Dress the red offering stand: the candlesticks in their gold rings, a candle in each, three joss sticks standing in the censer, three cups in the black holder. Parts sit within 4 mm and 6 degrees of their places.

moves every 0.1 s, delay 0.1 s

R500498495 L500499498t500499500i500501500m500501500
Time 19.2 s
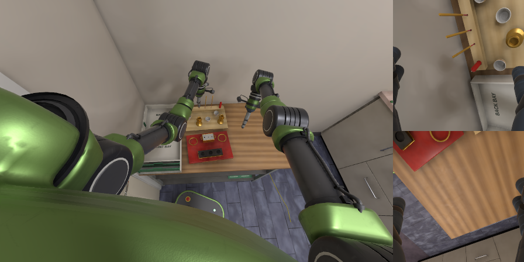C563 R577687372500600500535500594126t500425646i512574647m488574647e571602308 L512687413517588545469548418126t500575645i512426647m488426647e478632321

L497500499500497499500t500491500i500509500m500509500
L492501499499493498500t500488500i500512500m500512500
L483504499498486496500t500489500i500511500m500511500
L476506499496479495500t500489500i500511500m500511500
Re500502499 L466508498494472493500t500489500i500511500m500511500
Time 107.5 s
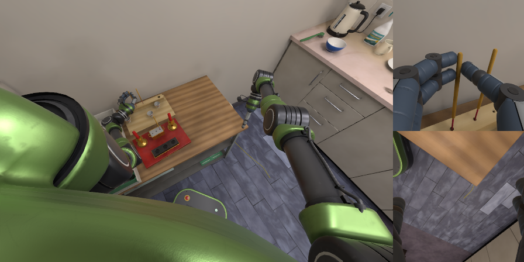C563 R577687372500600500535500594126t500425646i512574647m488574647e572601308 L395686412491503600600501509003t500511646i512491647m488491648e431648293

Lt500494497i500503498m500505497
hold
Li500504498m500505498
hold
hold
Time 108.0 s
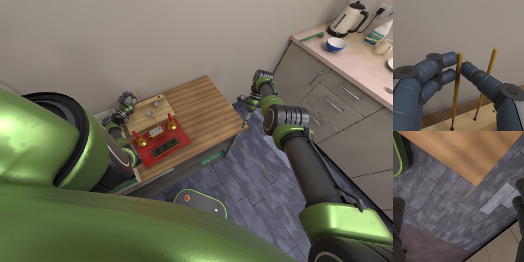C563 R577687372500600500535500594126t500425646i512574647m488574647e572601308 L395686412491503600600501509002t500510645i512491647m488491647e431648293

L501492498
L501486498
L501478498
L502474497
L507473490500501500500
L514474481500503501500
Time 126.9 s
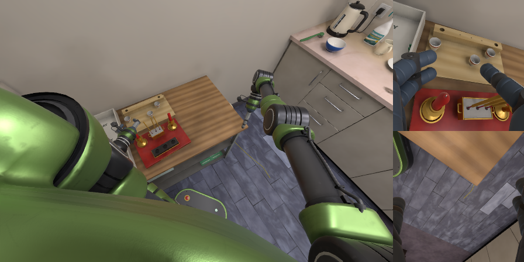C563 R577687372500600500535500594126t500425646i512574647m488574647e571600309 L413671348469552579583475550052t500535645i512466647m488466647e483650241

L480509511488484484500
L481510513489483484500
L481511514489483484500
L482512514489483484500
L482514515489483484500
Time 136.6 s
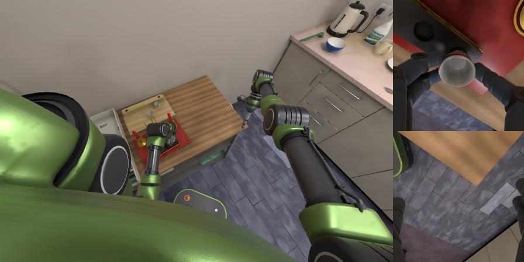C563 R577687372500600500535500594126t500425646i512574647m488574647e571601309 L466707344500600499542501591029t500523645i512477646m488477647e455655242

L500512499
L500510498
L500507499
L500504499
hold
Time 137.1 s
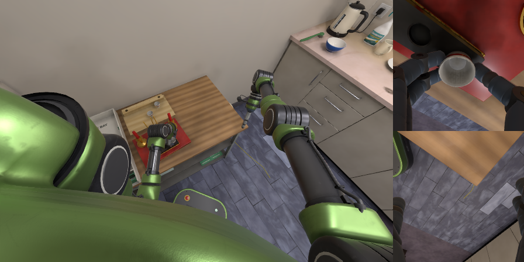C563 R577687372500600500535500594126t500425646i512574647m488574647e571601309 L466711344500600499542501591029t500523645i512477646m488477647e455655242

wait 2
L500499499t500496499i500504499m500504499
L500498499t500501500i500501500m500501500
L500497499t500502500i500498500m500498500
L500495499t500502500i500497500m500497500
L500491499t500503500i500496500m500496500
L501486499t500507500i500492500m500492500
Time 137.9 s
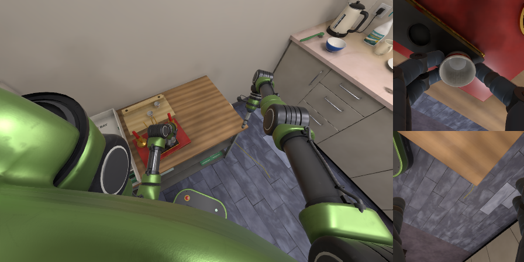C563 R577687372500600500535500594126t500425646i512574647m488574647e571600309 L466711344500600499542501591034t500526645i512475647m488475647e455655242

L503482502500500501500t500508500m500492500
L508479508501501501500i500495500
L516478519501502502500i500497500
L524477530502504504500
L531477542503505505500t500501500
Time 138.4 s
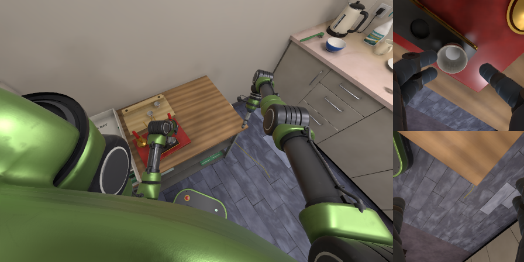C563 R577687372500600500535500594126t500425646i512574647m488574647e571601309 L468705347499600499543501590050t500534645i512467647m488467647e454655245

L533478550503506505500
L530480556503507505500
L525481560504508506500
L516485563504510506500
L507489565504511506500
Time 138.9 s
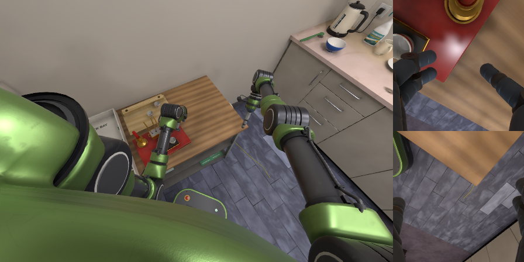C563 R577687372500600500535500594126t500425646i512574647m488574647e571601308 L479696367491600503550501586051t500535645i512466647m488466647e457657266

L494494564504512505500
L481499562504512504500
L468504557504513503500
L459509551503513502500
L452512544503512502500
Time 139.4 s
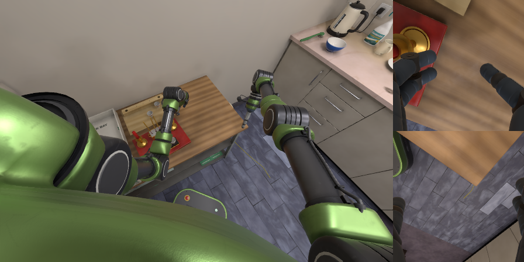C563 R577687372500600500535500594126t500425646i512574647m488574647e571601308 L476695392485598510564502577051t500535645i512466647m488466647e460653288

L447515538503511501500
L443517533502510501500
L441518529502510500500
L440519526502509500500
L441519524502508500500
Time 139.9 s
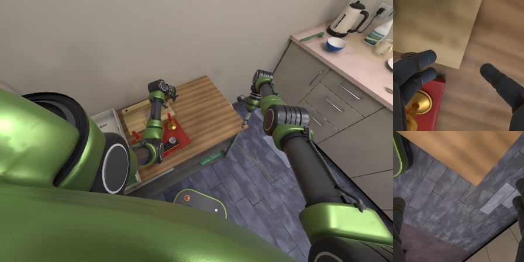C563 R577687372500600500535500594126t500425646i512574647m488574647e571601308 L455701409486598515575501566051t500535645i512466647m488466647e454648302

L446518521502507500500
L453515519502506501500
L465511514
L477507509
L487503504
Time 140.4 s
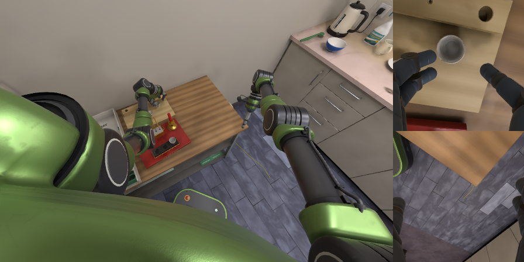C563 R577687372500600500535500594126t500425646i512574647m488574647e572601308 L434709418487598518581500559051t500535645i512466647m488466647e445641313

L495500501500501500500
hold
hold
hold
hold
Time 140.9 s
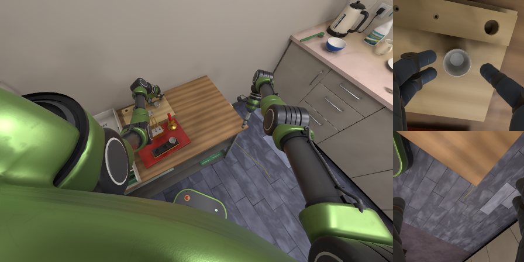C563 R577687372500600500535500594126t500425646i512574647m488574647e572601308 L431710419487598518582500558051t500535645i512466647m488466647e443639316

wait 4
L501504498t500498500i500501500m500502500
L502510497t500495499i500504499m500505499
L501517498t500499500i500501500m500502500
L501520498i500501500
L501518498m500499500
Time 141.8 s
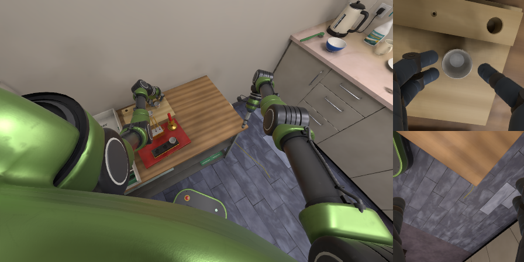C563 R577687372500600500535500594126t500425646i512574647m488574647e572601308 L431714419487598518582500558047t500532645i512468646m488469647e443639316

L501513498m500499500
hold
L500502499
hold
hold
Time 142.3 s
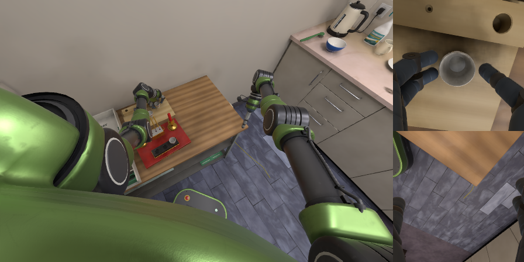C563 R577687372500600500535500594126t500425646i512574647m488574647e572601308 L431718419487598518582500557048t500533645i512468646m488468647e443637318

hold
L501499498t500496500i500504500m500504500
Lt500495500m500505500
Li500504500m500505500
Lt500495500i500504500m500505500
Lt500495500i500504500m500505500
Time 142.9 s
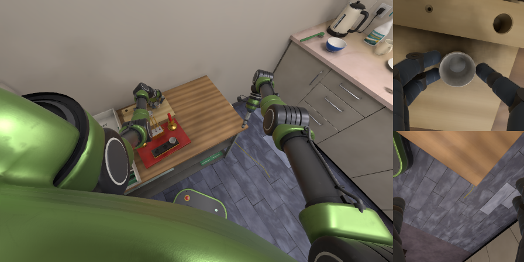C563 R577687372500600500535500594126t500425646i512574647m488574647e572601308 L431718419487598518582500558039t500529645i512472646m488473647e443637318

Lt500495500i500504500m500505500
Lt500495500i500504500m500505500
Lt500499500i500500501m500501500
Lt500497499i500502500m500503499
Lt500493497i500505498m500505498
Lt500491497i500507498m500507498
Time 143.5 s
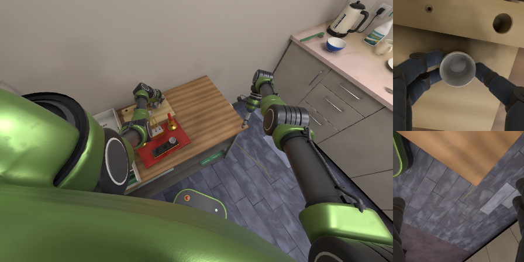C563 R577687372500600500535500594126t500425646i512574647m488574647e572601308 L431718419487598518582500558032t500525645i512475647m488477647e443637318

L500497499
L501495499i500507498m500507498
L501489498
L504483497
L512472494501502501500
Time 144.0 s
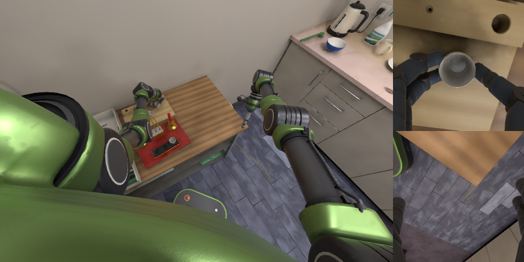C563 R577687372500600500535500594126t500425646i512574647m488574647e572601308 L431717419487598518582500558030t500524645i512476646m488477647e443637317

L522462490501503500500
L534455484500505500500
L542451480500507500500
L547451475500508500500
L548453472500509501500
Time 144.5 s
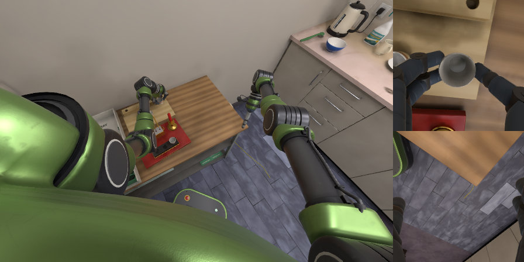C563 R577687372500600500535500594126t500425646i512574647m488574647e572601308 L440703415488597519584500554030t500524645i512476646m488477646e447644309

L548455468499510500500
L547457464499511500500
L545459459499512500500
L543462454500513500500
L538466448500514500500
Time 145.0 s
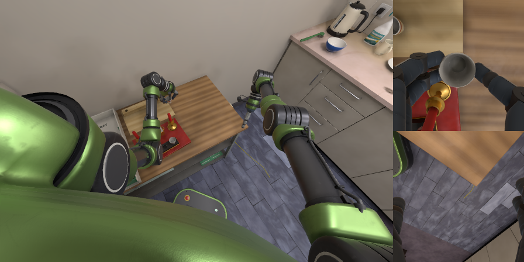C563 R577687372500600500535500594126t500425646i512574647m488574647e571601308 L459685403490597521591500541030t500524645i512476646m488477646e454649299

L533470443499515500500
L525477437499517500500
L516485433499517500500
L505496430499518500500
L494506430499517499500
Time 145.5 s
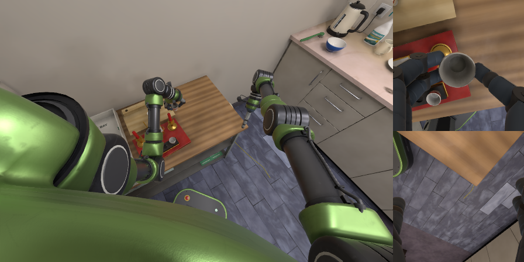C563 R577687372500600500535500594126t500425646i512574647m488574647e571601308 L472674378495597523598501519030t500524645i512476646m488477646e456654284

L485516432499516499500
L479524435499515499500
L475532440499514500500
L473538446499513500500
L472545452499511500500
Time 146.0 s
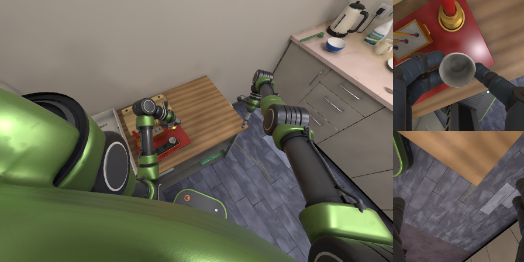C563 R577687372500600500535500594126t500425646i512574647m488574647e572601309 L467681354500597523600500499030t500524645i512476646m488477646e456657261

L474549458500510500500
L477550465500508500500
L482547473500506500500
L488537481500504500500
L493527488
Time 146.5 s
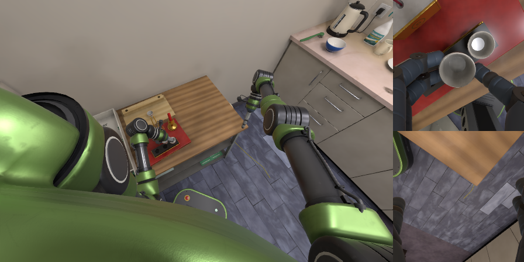C563 R577687372500600500535500594126t500425646i512574647m488574647e572601309 L456701337504597522599500485030t500524645i512476646m488477646e461655245

L496515494
hold
hold
hold
hold
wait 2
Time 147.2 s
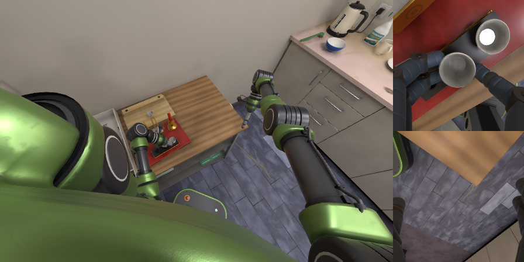C563 R577687372500600500535500594126t500425646i512574647m488574647e571600309 L455707335504597522599500484030t500524645i512476646m488477646e462655244

hold
L499499499
hold
hold
L500500499
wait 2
L500503499500500501500
L500506499500500502500
L500510499
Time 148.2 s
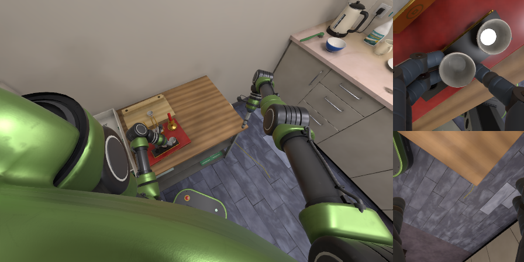C563 R577687372500600500535500594126t500425646i512574647m488574647e571601309 L454707335503597522599501484030t500524645i512476646m488477646e462655244

L500511499
L500510499
L500507499
hold
L500503500
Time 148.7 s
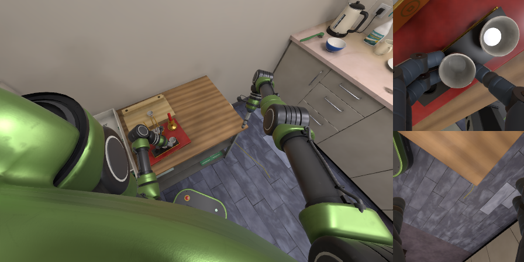C563 R577687372500600500535500594126t500425646i512574647m488574647e571601309 L454711335502598522599502484029t500523645i512476646m488478646e462655244

hold
hold
hold
L500501500t500497499i500503499m500504499
L500500500t500501500i500499500m500500501
L500499500t500501500i500498500m500499500
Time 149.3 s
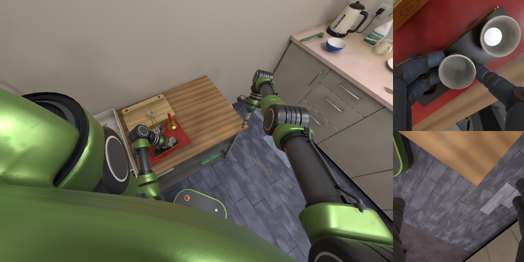C563 R577687372500600500535500594126t500425646i512574647m488574647e571600309 L454711336502598522599502484029t500523645i512477646m488477646e462655244

L500496500t500502500i500497500m500497500
L500490499t500504500i500496500m500496499
L501483499t500509500i500492500m500491499
L504472504m500492500
L508462510501498501500t500506501i500495501
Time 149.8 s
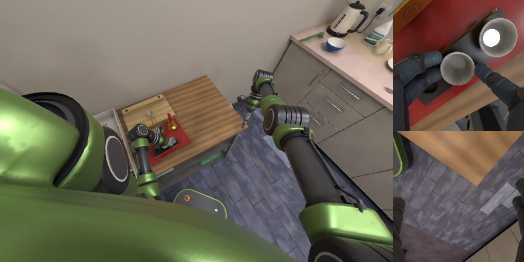C563 R577687372500600500535500594126t500425646i512574647m488574647e571600309 L454709335502598522599502484040t500529645i512471646m488472646e462655243

L514453522501497501500
L519449532501495501500
L521448541501494501500m500499500
L521450547502494501500
L518455553502494501500
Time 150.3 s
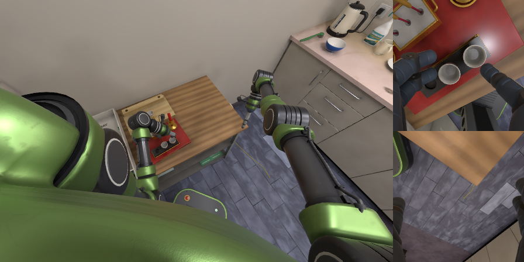C563 R577687372500600500535500594126t500425646i512574647m488574647e571601309 L459692345499597523599503488051t500535646i512466647m488467646e458656251

L513460557502494501500
L503470562502494500500
L492482564501495500500
L479498561501496499500
L467513555500498499500
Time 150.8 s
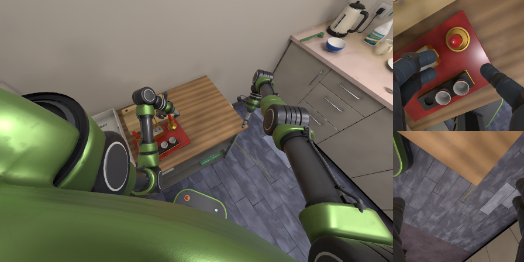C563 R577687372500600500535500594126t500425646i512574647m488574647e571601308 L463677368496597525600505497052t500535646i512466647m488466646e454656276

L458526546500499498500
L453534538500501498500
L450540530500501498500
L449543526500502498500
L448545522
